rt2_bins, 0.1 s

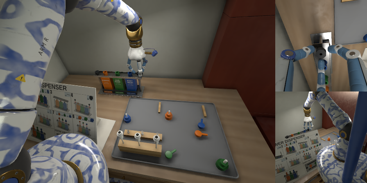R 624 -99 152, 0 0 -100, -81 59 0, 36, tips 0 -26 147, 23 13 146, -23 13 146. Base. Camera 65 -242 538, 71 21 -68, 20 -98 -9

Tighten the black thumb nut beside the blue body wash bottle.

0 128 128 127 128 128 128 203 128 129 128 128 128 128 128 128 128 128 128 128
